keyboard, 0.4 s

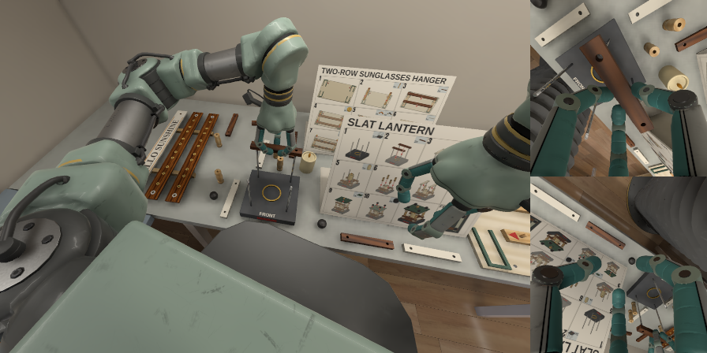R 263 301 142, 0 100 0, -99 0 13, 48, tips 0 -32 147, 28 16 147, -28 16 147. L 27 383 369, 1 100 0, 19 0 98, 22, tips 0 25 147, 12 -8 146, -15 -9 145. Base. Head 24 54. Camera 1371, 0 81 59, 100 0 0

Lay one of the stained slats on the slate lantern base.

L> a1 f20 x15
